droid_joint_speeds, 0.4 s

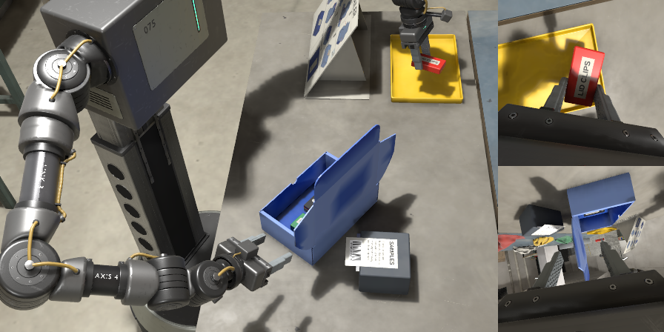R joints 65 61 -97 106 -16 21 53, 482 -203 179, 16 87 -47, -98 18 0, 65. L joints 88 72 -118 89 -44 -4 -74, 488 580 110, 27 0 -96, -1 -100 0, 44. Torso joints 837. Base. Camera 933 -772 1259, -43 51 -75, 83 55 -11

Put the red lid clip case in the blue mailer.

[0.00, 0.00, 0.00, 0.00, 0.00, 0.00, 0.00, 0.41, 0.05, -0.04, 0.07, 0.34, -0.15, -0.22, 0.27, 0.62, 0.000, 0.000, 0.000, 0.000]
